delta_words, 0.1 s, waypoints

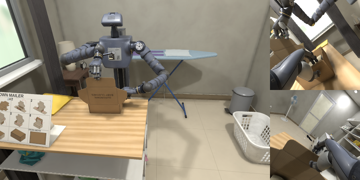R -260 454 1046, -3 93 -36, -7 -36 -93, 33, tips 15 23 124, 24 71 126, 6 71 125, -10 40 66, -21 39 59. L -123 670 1146, -59 81 4, 81 59 -6, 28, tips 15 -25 124, 24 -69 126, 6 -68 125, -10 -40 66, -21 -39 60. Base. Camera 745, -2 47 88, 100 3 0

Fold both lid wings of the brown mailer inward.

R left 1 down 12 tipnear 1 open 1t500500500i500500499m500501500r500500500l500500500 L down 1 tipaway 0 close 1t500500500i500500500m500500500r500500500l500500499 B500500500
